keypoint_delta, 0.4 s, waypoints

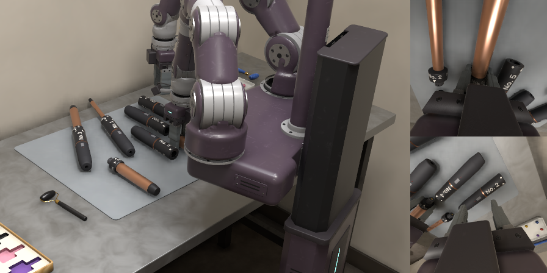R -64 862 1828, 1 100 0, -33 1 94, 56. L 0 946 1652, -1 100 0, -69 -1 -73, 34. Base. Camera 1814, 4 49 87, 100 -7 0

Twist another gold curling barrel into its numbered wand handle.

R500500500 L489447493525501524474500479 B500500500
